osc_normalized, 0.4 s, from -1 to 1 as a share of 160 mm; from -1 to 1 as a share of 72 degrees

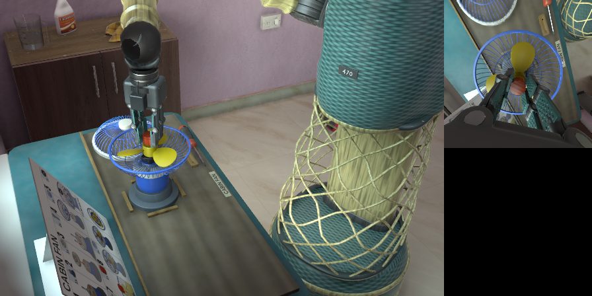R 778 -197 204, 0 -1 -100, -44 90 0, 26. Camera 1383 552 864, -61 -53 -59, -66 75 2

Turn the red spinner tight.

[0.001, 0.007, -0.006, 0.000, -0.005, -0.411, 0.63]
